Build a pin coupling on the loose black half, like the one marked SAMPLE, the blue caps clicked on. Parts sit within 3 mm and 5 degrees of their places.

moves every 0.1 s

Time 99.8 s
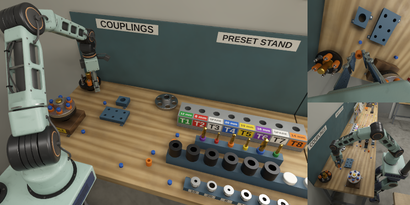C541 R419669478500600499535499406025e404556403

R462492537
R461493537
R463494535
R465495534
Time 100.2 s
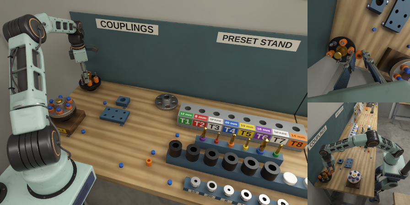C541 R403666494500600499535499406025e399567410

R471497529
R477499523
R484501516
R491503509
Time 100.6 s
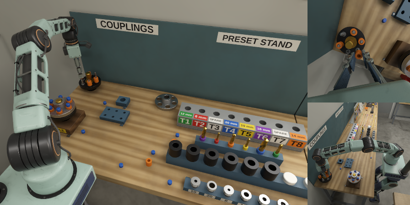C541 R394666503499600499535499406025e397579417

R496502504
hold
hold
hold
R500501500
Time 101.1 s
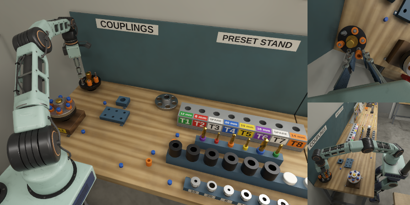C541 R393666504499600500535500406025e397580417

R501502501
R501503501
R500504500
R500505500
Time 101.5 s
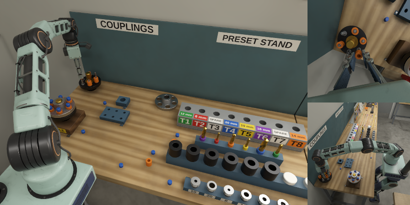C541 R393668504499600500535500406025e397581418

R500505500
R500505500
R500505500
R500505500
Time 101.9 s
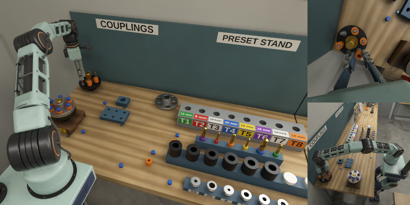C541 R393670504499600499535500406025e397581418

R500505500
R500506500
R500507500
R500505500
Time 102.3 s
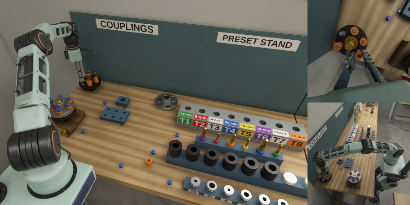C541 R393672504499600499535500406025e396582418

R500504500
R500505500
R500505500
R500505500
